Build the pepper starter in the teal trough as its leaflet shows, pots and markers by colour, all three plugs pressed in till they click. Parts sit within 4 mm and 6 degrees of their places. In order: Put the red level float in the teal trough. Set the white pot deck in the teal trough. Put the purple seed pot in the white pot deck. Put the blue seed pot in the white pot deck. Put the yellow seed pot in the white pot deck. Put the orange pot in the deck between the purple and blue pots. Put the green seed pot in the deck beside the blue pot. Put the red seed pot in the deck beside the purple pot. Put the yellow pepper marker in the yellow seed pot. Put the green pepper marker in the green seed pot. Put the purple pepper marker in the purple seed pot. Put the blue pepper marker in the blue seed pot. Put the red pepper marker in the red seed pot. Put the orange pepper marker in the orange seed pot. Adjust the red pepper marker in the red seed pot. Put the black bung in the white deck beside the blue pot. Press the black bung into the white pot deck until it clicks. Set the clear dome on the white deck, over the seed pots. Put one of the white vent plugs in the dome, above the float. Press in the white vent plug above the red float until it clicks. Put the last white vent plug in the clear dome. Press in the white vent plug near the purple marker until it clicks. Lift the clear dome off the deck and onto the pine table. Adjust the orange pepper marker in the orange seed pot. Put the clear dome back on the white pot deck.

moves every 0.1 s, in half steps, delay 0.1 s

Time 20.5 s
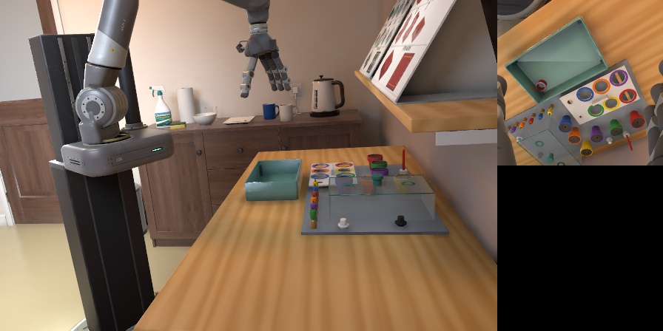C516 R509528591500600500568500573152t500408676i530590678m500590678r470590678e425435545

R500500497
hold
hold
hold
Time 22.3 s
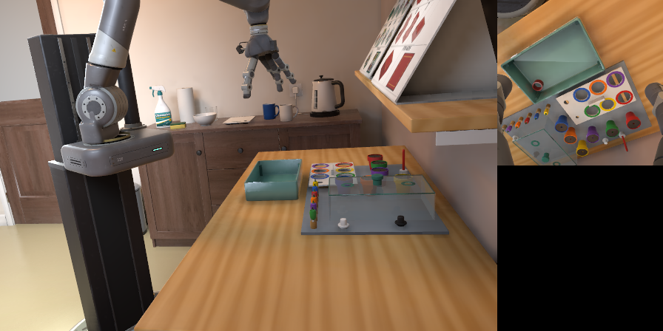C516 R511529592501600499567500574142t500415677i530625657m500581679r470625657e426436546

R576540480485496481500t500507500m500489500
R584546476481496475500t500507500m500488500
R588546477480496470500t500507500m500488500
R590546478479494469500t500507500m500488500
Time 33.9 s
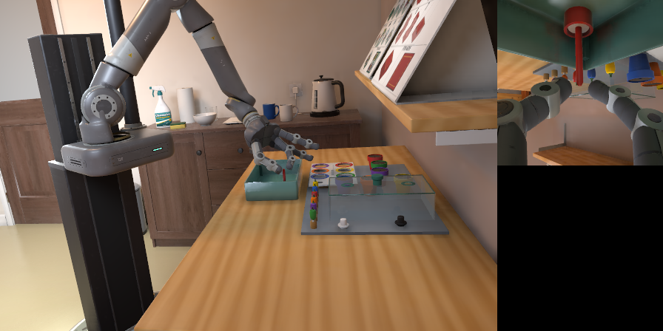C516 R517582540541565436586494550017t500479676i530625657m500519678r470623659e445450566

R541474526506514505500
R558490537511522506500
R564506544514526508500
R563512543516528509500r500503497
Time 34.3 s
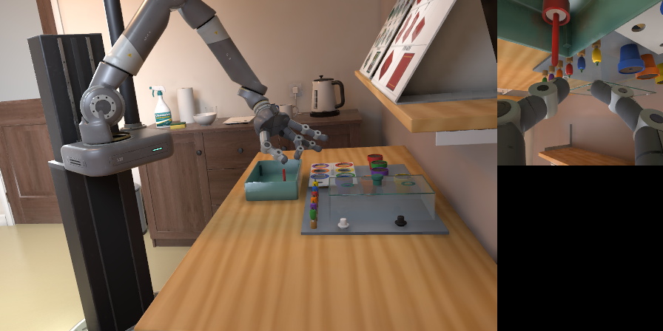C516 R525576545532569435592495540022t500476676i530625657m500522679r470623659e447451565

R559512538517528508500
R558512537518528506500
R558512537519528505500
R556510535520528503500
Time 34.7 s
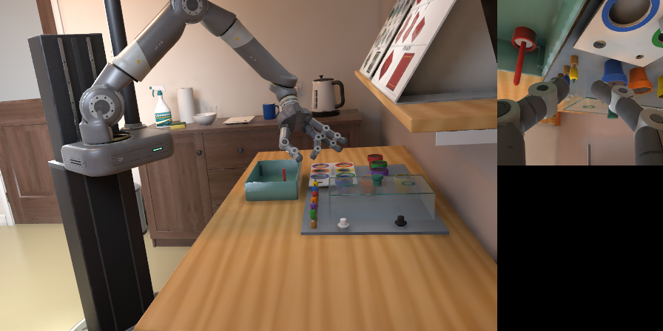C516 R538579554513578439598498518023t500476676i530625657m500522679r470622659e460462565

R558512537519528502500
R561514539519528502500
R561516539517526501500
R557518534514522498500
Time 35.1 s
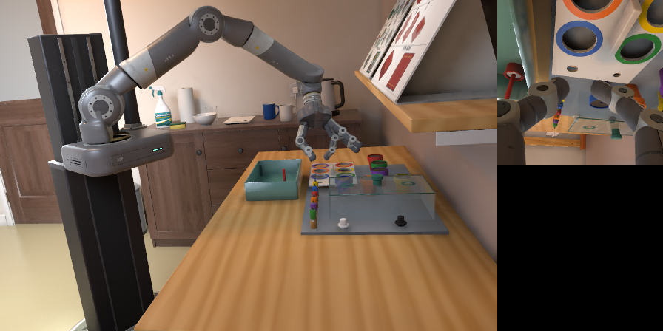C516 R551583563498587450600500495023t500476676i530625657m500522679r470622659e471477565

R542522527511514499500
R525524517507508498500
R512516507
R506506502
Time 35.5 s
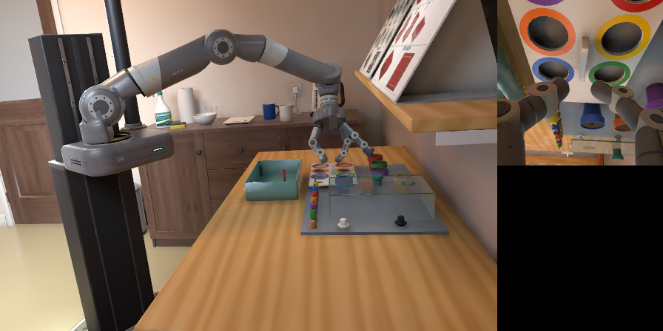C516 R560588569492590458598501482023t500476676i530625657m500522679r470622659e477493567

R502500501501500498500
hold
hold
hold
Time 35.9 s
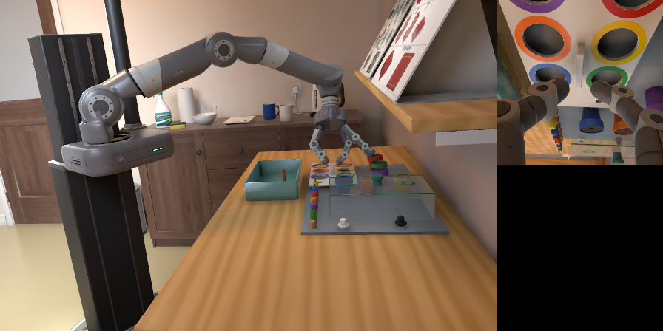C516 R561588570492591458598500482023t500476676i530625657m500522679r470622659e478494567

R500506500
R499512502
R499520502
R497524500t500501499m500498499r500502498
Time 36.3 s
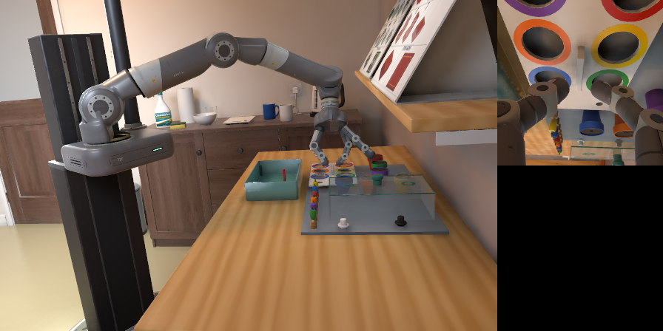C516 R561590570493591459598500482023t500476676i530625657m500522679r470622659e478494567

R498522499t500502500r500504497
R500516500m500498500
R500508500t500501500r500502498
hold
